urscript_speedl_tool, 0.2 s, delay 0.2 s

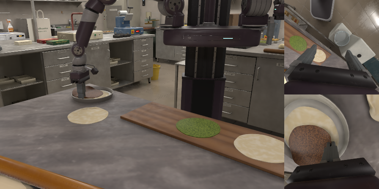R -296 388 1123, -1 100 0, -27 0 -96, 3. L 503 106 877, 0 100 0, 98 0 -18, 94. Base. Camera 408, 0 32 95, 100 1 0

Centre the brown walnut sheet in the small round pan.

speedl(in_tool([0.000, -0.008, -0.017, 0.00, 0.00, 0.00]), a=5) # right
rq_move(255) # right
speedl(in_tool([0.000, 0.000, 0.000, 0.00, 0.00, 0.00]), a=5) # left
rq_move(0) # left
set_base([0.000, 0.000, 0.00])
